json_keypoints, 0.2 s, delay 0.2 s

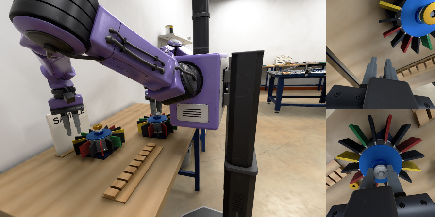R 297 -48 972, 0 0 -100, 34 94 0, 29. L 429 331 1017, 0 0 -100, -60 -80 0, 19. Base. Camera -92 664 1231, 42 -86 -29, -90 -42 -7
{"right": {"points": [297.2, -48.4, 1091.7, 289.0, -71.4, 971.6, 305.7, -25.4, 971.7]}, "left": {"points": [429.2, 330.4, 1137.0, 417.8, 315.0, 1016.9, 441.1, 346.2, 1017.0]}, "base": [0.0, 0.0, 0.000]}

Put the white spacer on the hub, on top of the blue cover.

{"right": {"points": [297.1, -48.3, 1082.5, 293.8, -57.8, 962.5, 300.7, -38.6, 962.6]}}
